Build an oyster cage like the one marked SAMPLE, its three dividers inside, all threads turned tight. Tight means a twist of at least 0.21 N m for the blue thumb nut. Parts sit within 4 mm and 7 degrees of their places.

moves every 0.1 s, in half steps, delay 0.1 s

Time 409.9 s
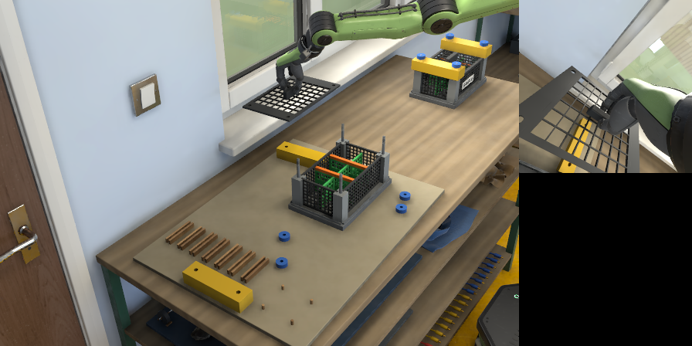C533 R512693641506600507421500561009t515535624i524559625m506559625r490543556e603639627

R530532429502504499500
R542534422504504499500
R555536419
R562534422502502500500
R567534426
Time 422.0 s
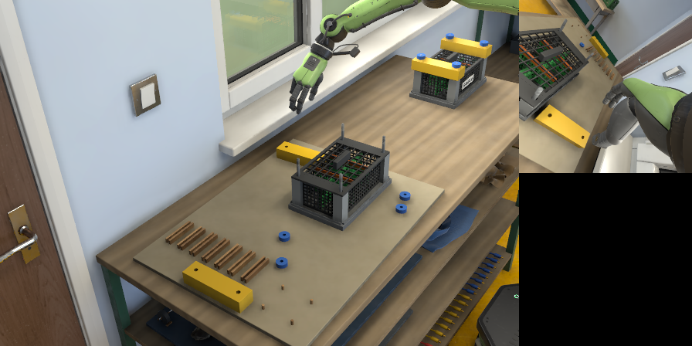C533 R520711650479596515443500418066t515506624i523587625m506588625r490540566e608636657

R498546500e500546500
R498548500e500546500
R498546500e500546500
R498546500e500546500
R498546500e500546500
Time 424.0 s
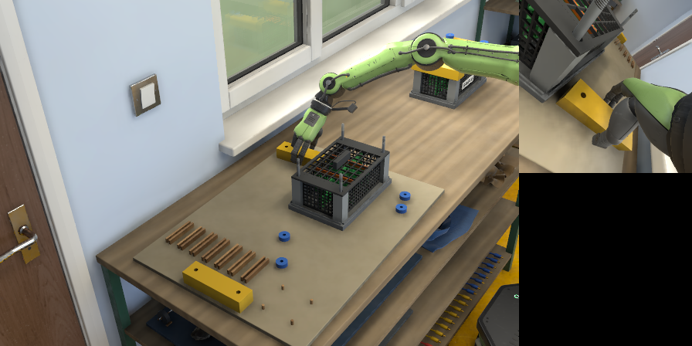C533 R520752650479597515443500418066t515506624i523587625m506588625r490540566e608677657

Rt500510500i500490500m500492500
Rt500513500i500487500m500488500
Rt500512500i500487500m500488500
Rt501500500i500500501m500500501
Rt501505499i500498500m499500500r500500499
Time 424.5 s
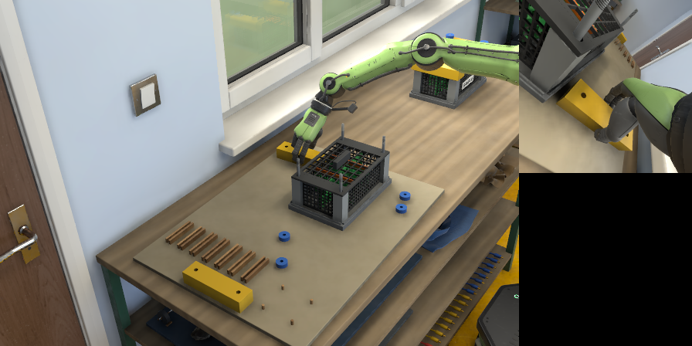C533 R520752650479597515443500418047t515516624i524577626m506579626r490540566e608677657

Rt501515498i499494499m500496499r500500497
Rt502522496i499489498m500490497
Rr500500497
Rt502522495i499486497m500488497r500500497
hold
Rr500500497
Ri499487498
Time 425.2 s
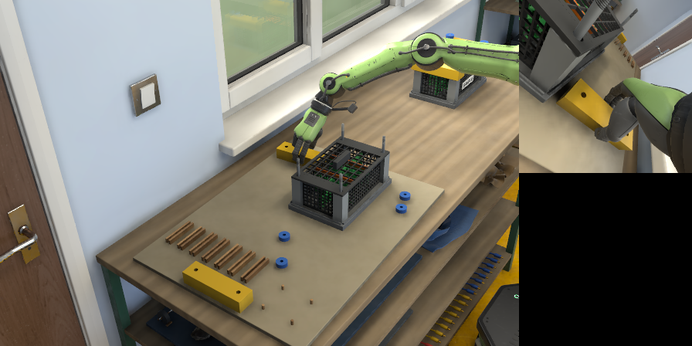C533 R520752650479597515443500418042t515518624i524576625m507576625r490540560e608677657

Rr500501497
R500496498
R500488498e500490500
R500476500t502523495r500501498e500476500
R502464500e500464500
R502454500e500458500
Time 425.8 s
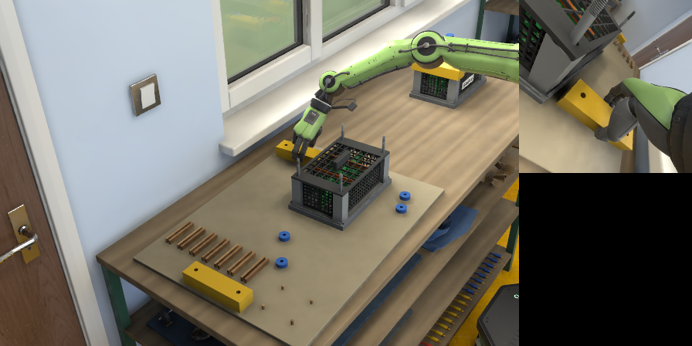C533 R520749650479597515443500418042t515518624i524576625m507576625r490542556e608673657

R502444499e500454498
R502442499e499452498
R502446499e500452498
R502448500e500454500
R502452500e500454500
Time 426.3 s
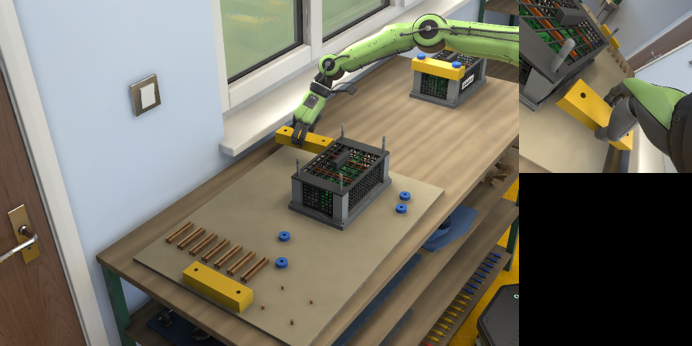C533 R520735650480597514444500417042t515518624i524576625m507576625r490542556e607660656

R502454499e500454500
R504452499e500454500
R504452501e500454500
R502450500e500454500
R502452499e500454500
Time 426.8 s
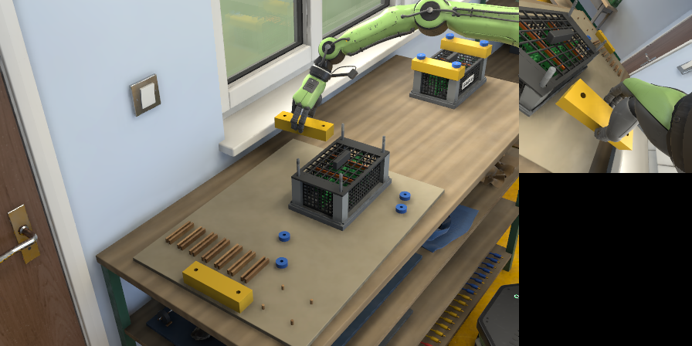C533 R520723650480597515444500417042t515518624i524576625m507576625r490542556e607648656

R502450499e500454500
R502452499e500454500
R502452499e500454500
R502456499e500456502
R504466499e501458502
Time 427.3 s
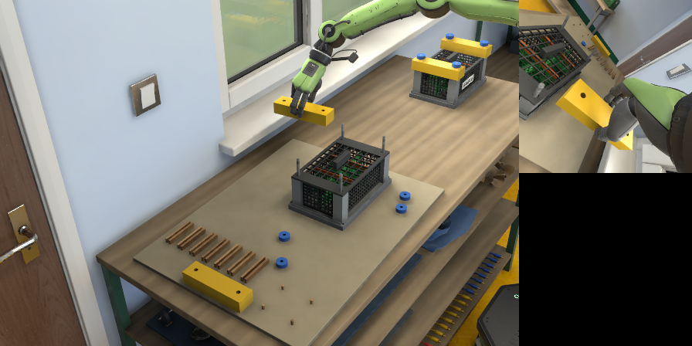C533 R520710650479597515443500418042t515518624i524576625m507576625r490542556e607635656

R504480501e501474502
R502492500
hold
hold
hold
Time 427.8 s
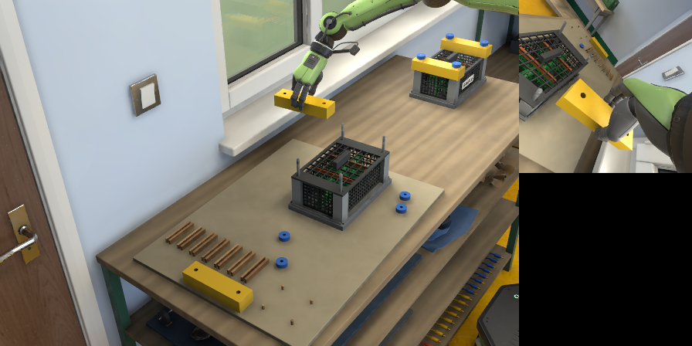C533 R520707650479597515443500418042t515518624i524576625m507576625r490542556e608632657

hold
R499498477
R497500452500502498500
R493500426501502496500
R495500410501504496500
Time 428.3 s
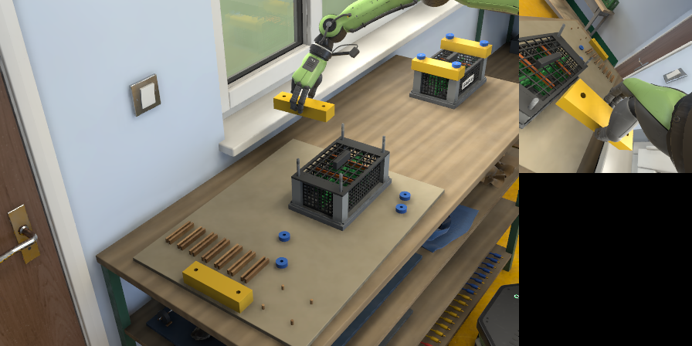C533 R519707641481597515442502418042t515518624i524576625m507576625r490542556e606630653

R495498400
R499498401500502500500
R503498402500502500500
R507498403500504500500
R511500402
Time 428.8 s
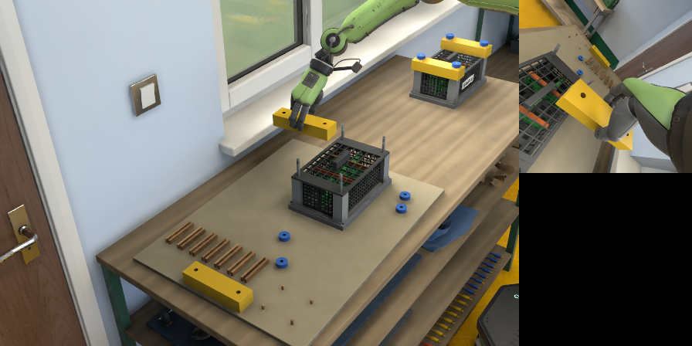C533 R519707616482597516440503420042t515518624i524576625m507576625r490542556e602623639

R513500402500502500500
R517502403500502500500t503524494m499490498r500501500
R519504406498502501500
R521506413498502501500
R522506425500502502500
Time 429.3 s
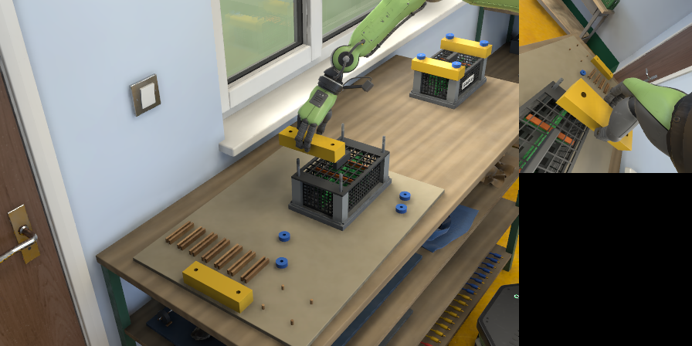C533 R523708591482597517438502421042t516519624i524576625m506576625r490543556e600618624

R520508443
R516506459500500502500
R509504480
R504500493
hold
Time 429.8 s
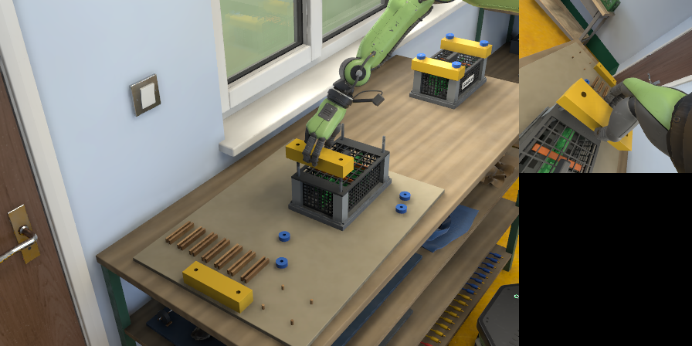C533 R526710581481597517438502422042t516519624i524576626m506576625r490543556e601617617

hold
Rt501523494
hold
R502498500
R502498500502498500500
R501498502502496500500
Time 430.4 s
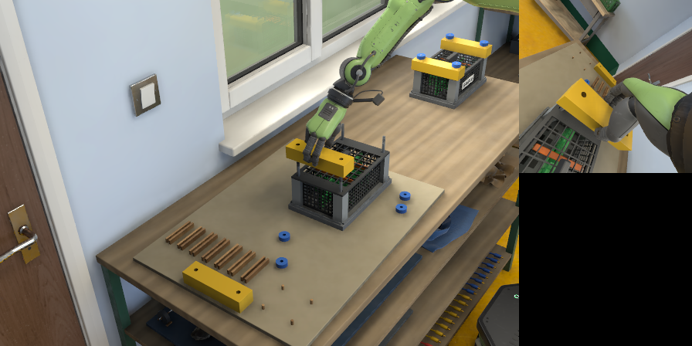C533 R526710582481597517438502421042t516519624i524576625m506576625r490543556e601617617

R501498502
hold
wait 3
R500502500
hold
R502504499e500506502
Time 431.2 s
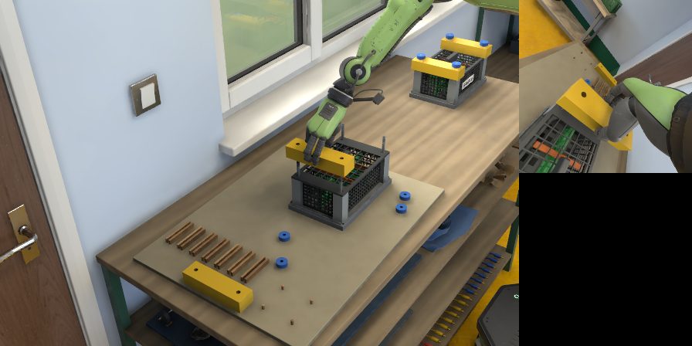C533 R527710582481597517439502421042t516519624i524576625m506576625r490543556e601617618

R502506499500498502500e501508502
R500508500e500510502
R500508500500500500500e500510500
R500508500e500510498
R500508500e500510500
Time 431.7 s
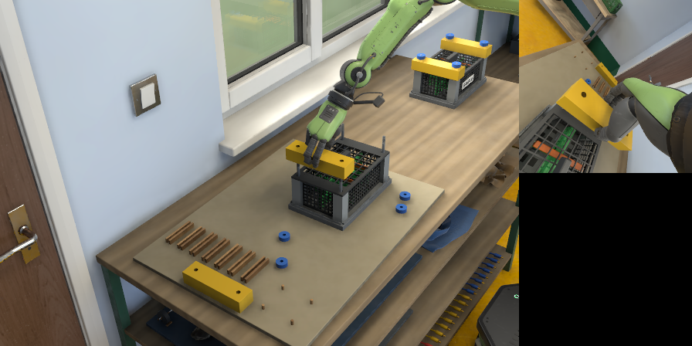C533 R527712582480597517440502420042t516519624i524576625m506576625r490543556e601619618

R500508500e500508500
R500506500e500506500
R502504500
R502502499
hold
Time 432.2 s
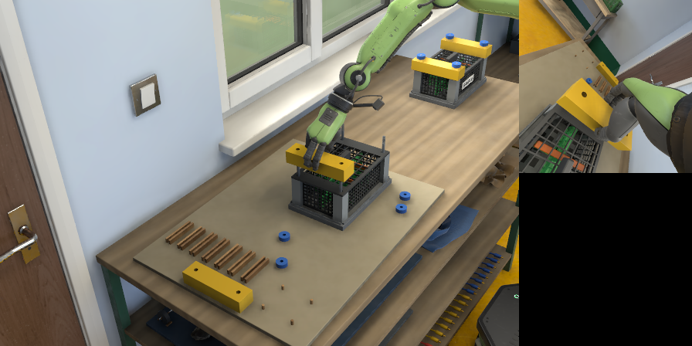C533 R527714582480597517440502420042t516519624i524576626m506577625r490543556e601621618

hold
R500500500
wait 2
R500502500
R500512500e500514502
R500528500e500530502
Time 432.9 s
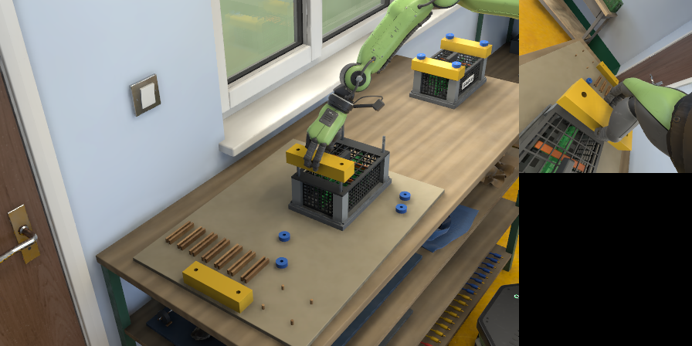C533 R527714582480596517439502420042t516519624i524576626m506577625r490543556e601622618

R500542500e500542502
R500544500e500544500
R502536500e500536500
R502526500e500524500
hold
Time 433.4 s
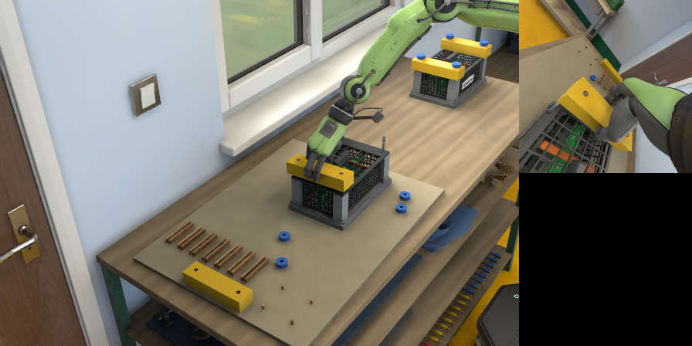C533 R526724582480596517439502420042t515519624i524576626m506576625r490543556e601631618

hold
hold
hold
hold
hold
R502502499
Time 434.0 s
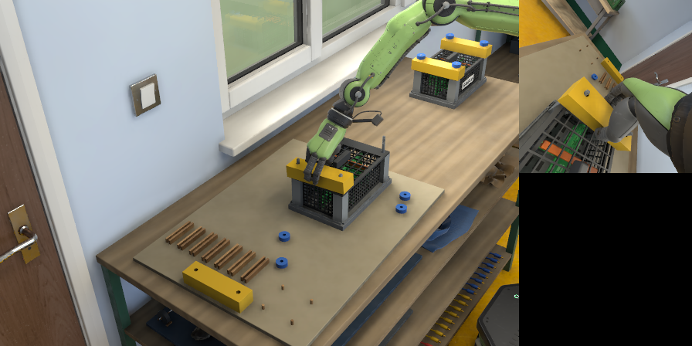C533 R526724582480597517440502420042t515519624i524576626m506576625r490543556e601631618

R502504499
R502506499e500508502
R502506500e501510502
R500506500e500508502
hold
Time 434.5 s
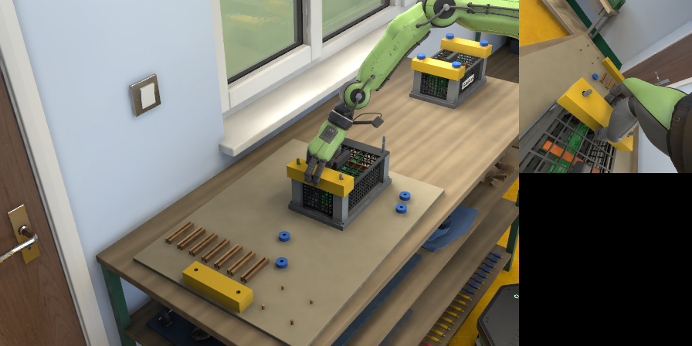C533 R527726582480596517440502420042t515519624i524576626m506576625r490543556e601633618

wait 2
Rt501518496i499490498m500492498
Rt500506499i500497499m500497499
Rt500499500i500501500m500501500
Rt500498500i500502500m500502500
Rt500497500i500503500m500503500
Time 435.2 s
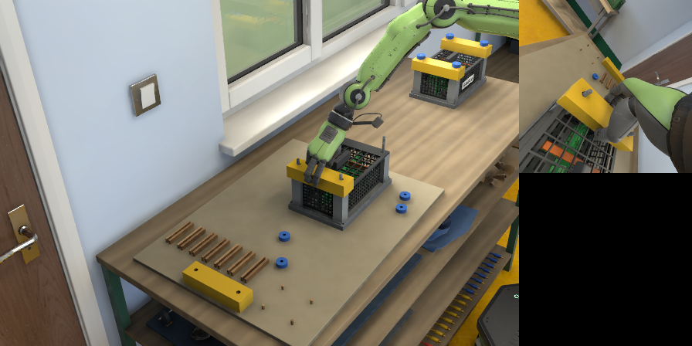C533 R526726582480596517440502420046t515516624i524577625m506577625r490543556e601633618

Rt500497500i500504500m500504500
Rt500494500i500505500m500506500r500498504
Rm500504500r500499505
Rt500497500r500499506
Rr500499506
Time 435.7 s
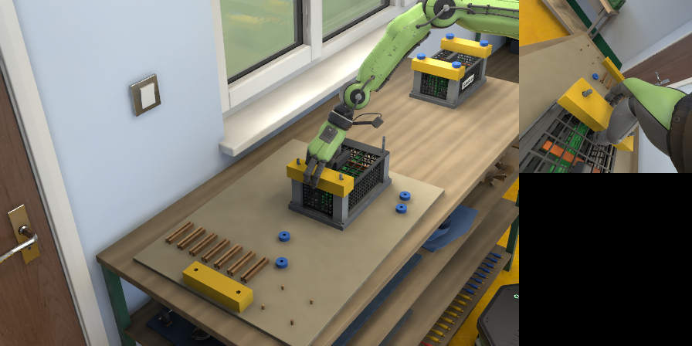C533 R527726582480597517440502420058t515510624i524583625m506583625r490542560e601633618

hold
Rr500499503
hold
hold
R502494500
R502482500e500482500
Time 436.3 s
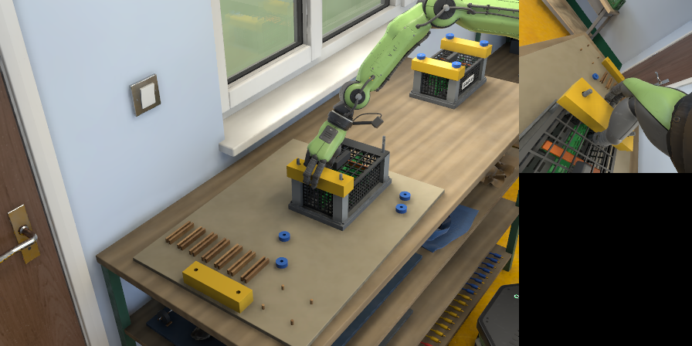C533 R527726582480597517440502420058t515510624i524583625m506583625r490540565e601633618

R500466500e500466498
R500456498e500456498
R502462499e500462500
R502476500e500474500
hold
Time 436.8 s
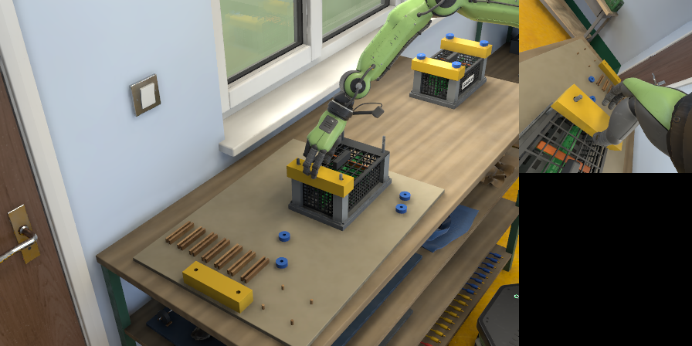C533 R527717582480596517440502420058t515510624i524583625m506583625r490540566e601624618

hold
hold
hold
hold
B502500500
B508500500
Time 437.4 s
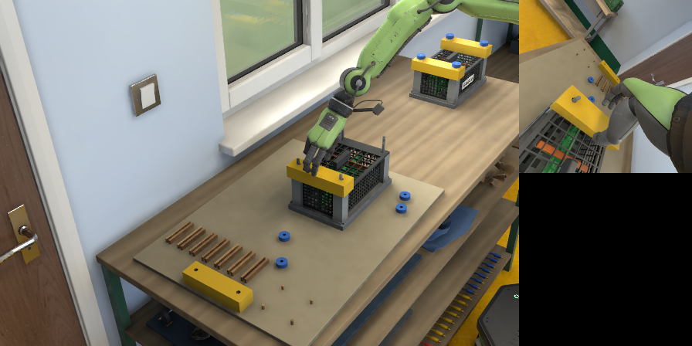C533 R527717582480597517440502420058t515510624i524583625m506583625r490540566e601624618

B516500500
B526500500
B535500500
B543500500
B549500500
